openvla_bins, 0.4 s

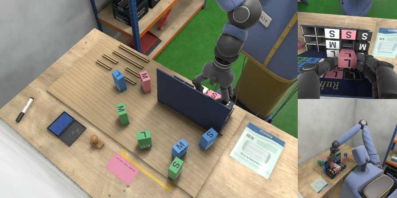R 230 -6 938, -4 60 80, 81 49 -33, 49, tips 0 -36 176, 15 35 178, -15 35 178. Base. Camera 1916, -5 -51 -86

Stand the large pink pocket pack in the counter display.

125 135 135 130 131 126 57 128 128 128 128 128 128 128 128 128 128 128 128
